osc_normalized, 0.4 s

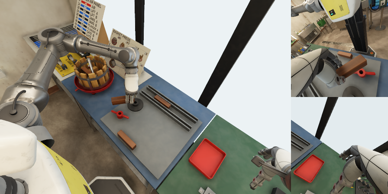R 558 -360 304, 0 0 -100, 100 0 0, 104, tips 9 -10 133, 25 112 135, 7 113 135, -11 113 131. L 504 229 177, -1 11 -99, 57 82 9, 24, tips 15 -30 134, 26 -70 135, 6 -70 135, -12 -47 60. Base. Camera 211 -175 782, 47 44 -77, 71 -70 3

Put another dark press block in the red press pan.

[-0.001, 0.002, 0.001, 0.000, 0.000, 0.000, -1.00, 0.000, 0.000, 0.000, 0.000, 0.000, 0.000, 0.000, 0.000, 0.000, 0.000, 0.000, 0.000, 0.064, 0.578, 0.198, -0.006, 0.015, -0.360, 0.81, 0.000, 0.000, 0.000, 0.000, 0.000, 0.000, 0.000, 0.000, 0.000, 0.000, 0.000, 0.000, 0.000, 0.000, 0.000]
